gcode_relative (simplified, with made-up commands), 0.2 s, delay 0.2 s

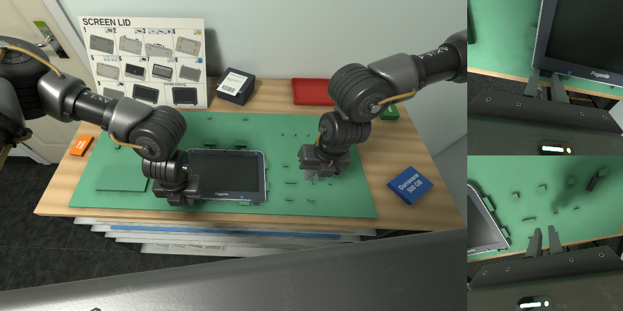R 368 -260 83, 0 0 -100, -17 -99 0, 14. L 359 100 34, 0 0 -100, -16 -99 0, 23. Base. Head -7 58. Camera 119 -9 631, 53 -7 -85, -13 -99 0

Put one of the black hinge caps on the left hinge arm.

T2 G91 G1 X0.0 Y0.0 Z0.0 A0.0 B0.0 C0.0 S38.1
